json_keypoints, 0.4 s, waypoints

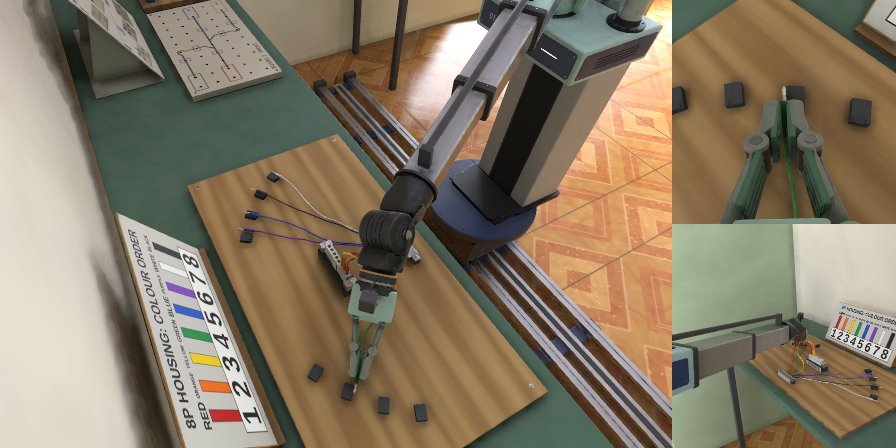R 930 557 33, 54 60 -59, 74 -68 -1, 5. Camera 1098 769 747, -30 -54 -78, -88 47 1
{"arm": {"points": [865.0, 484.6, 103.3, 921.3, 564.9, 33.1, 939.5, 548.3, 33.0]}}

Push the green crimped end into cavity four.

{"arm": {"points": [870.5, 452.0, 190.7, 922.4, 532.6, 117.9, 933.1, 517.1, 111.1]}}
